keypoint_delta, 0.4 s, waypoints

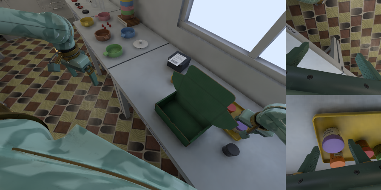R 473 544 205, 23 94 24, -71 -1 71, 67. L -254 384 359, 0 100 0, -90 0 44, 110. Base. Camera 602, 0 82 57, 100 0 0

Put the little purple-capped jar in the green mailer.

R505519504500499501500499501 L500500500 B500500500
